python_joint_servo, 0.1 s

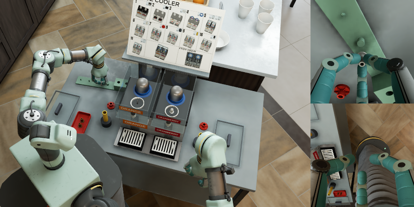R joints 113 61 -81 113 -127 146 -2, 393 -326 406, 0 -1 -100, -100 0 0, 31, tips 0 -23 147, 20 12 147, -21 12 147. L joints 73 58 -94 70 -116 82 27, 513 481 44, 0 0 -100, 79 61 0, 8, tips 0 11 146, 10 -6 146, -11 -7 146. Torso joints 384. Base. Camera -34 -498 1512, 39 38 -84, 74 -67 4
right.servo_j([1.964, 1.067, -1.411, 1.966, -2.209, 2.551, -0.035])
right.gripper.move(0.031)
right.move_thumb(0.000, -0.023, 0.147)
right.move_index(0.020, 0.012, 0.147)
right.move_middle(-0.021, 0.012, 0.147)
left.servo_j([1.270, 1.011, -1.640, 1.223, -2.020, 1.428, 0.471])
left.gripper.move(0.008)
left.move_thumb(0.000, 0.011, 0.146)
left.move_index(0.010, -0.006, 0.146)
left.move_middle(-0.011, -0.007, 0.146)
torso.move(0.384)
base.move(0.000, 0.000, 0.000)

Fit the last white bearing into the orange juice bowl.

right.move_index(0.020, 0.011, 0.147)
right.move_middle(-0.020, 0.012, 0.147)
left.servo_j([1.382, 1.062, -1.660, 1.338, -2.064, 1.550, 0.477])
left.gripper.move(0.000)
left.move_thumb(0.000, 0.005, 0.143)
left.move_index(0.002, -0.002, 0.141)
left.move_middle(-0.003, -0.001, 0.141)
